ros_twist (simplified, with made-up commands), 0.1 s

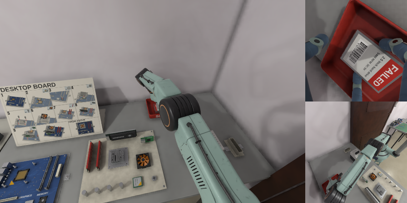R 648 -49 32, -4 -50 -87, 6 86 -50, 87, tips 0 -57 147, 40 27 146, -41 27 146. Base. Camera 59 189 633, 72 -19 -67, -25 -97 0

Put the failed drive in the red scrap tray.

twist: {linear: {x: 0.000, y: 0.000, z: 0.000}, angular: {x: 0.00, y: 0.00, z: 0.00}}
gripper: {position: 0.089}
thumb: {thumb_x: 0.000, thumb_y: 0.000, thumb_z: 0.000}
index: {index_x: 0.034, index_y: 0.012, index_z: 0.004}
middle: {middle_x: -0.031, middle_y: 0.010, middle_z: 0.001}
cmd_vel: {linear: {x: 0.000, y: 0.000}, angular: {z: 0.00}}
